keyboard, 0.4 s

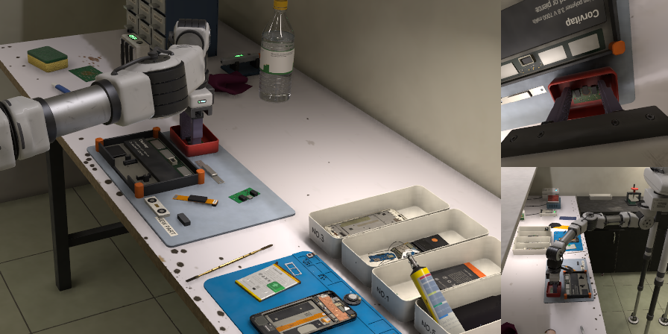R -89 773 1567, 0 100 -1, -44 1 90, 47. Camera 1596, 2 47 88, 100 -5 0

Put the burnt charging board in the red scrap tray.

> r11 x2
